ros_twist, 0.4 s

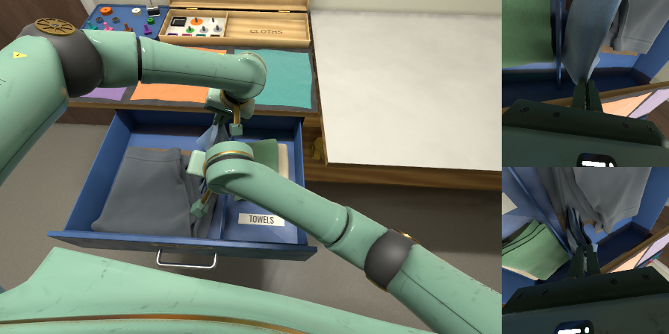R 407 167 806, 39 42 -82, -12 91 40, 7. L 559 186 800, 12 42 -90, -11 91 41, 4. Base. Head 11 60. Camera 152 13 1306, 49 10 -87, 20 -98 0

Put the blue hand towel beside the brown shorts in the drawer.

right_twist: {linear: {x: 0.018, y: -0.144, z: -0.061}, angular: {x: -0.13, y: 0.04, z: 0.02}}
right_gripper: {position: 0.004}
left_twist: {linear: {x: 0.017, y: -0.142, z: -0.058}, angular: {x: -0.14, y: -0.02, z: 0.00}}
left_gripper: {position: 0.003}
cmd_vel: {linear: {x: 0.000, y: 0.000}, angular: {z: 0.000}}
head: {pan: 0.00, tilt: 0.00}
